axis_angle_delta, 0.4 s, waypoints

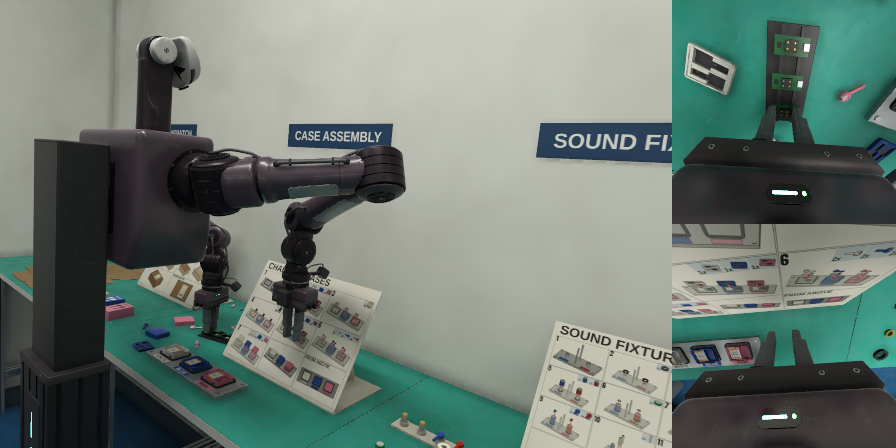R 320 -200 150, 0 0 -100, 1 -100 0, 23. L 385 232 29, 0 0 -100, -96 -26 0, 23. Base. Camera -439 -958 550, 76 64 -12, 65 -75 8

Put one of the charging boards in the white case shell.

left position: 0.0 0.0 0.0; gripper: 1.2
base: 0.0 0.0 0.0
